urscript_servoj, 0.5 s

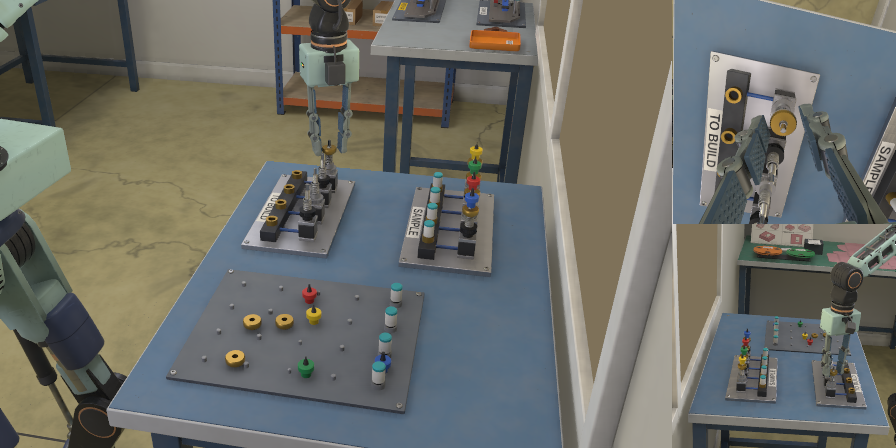R joints -55 53 -14 70 13 58 95, 454 452 98, 0 0 -100, 83 56 1, 35. Torso joints 398. Base. Camera 863 -750 673, -27 82 -51, 95 31 0
servoj([-0.9591, 0.9181, -0.2502, 1.2292, 0.2329, 1.0163, 1.6591])
rq_move(190)
set_torso([0.398])
set_base([0.000, 0.000, 0.0000])

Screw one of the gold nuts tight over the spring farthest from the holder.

servoj([-0.9551, 0.9166, -0.2406, 1.2284, 0.2235, 1.0160, 1.6156])
rq_move(225)
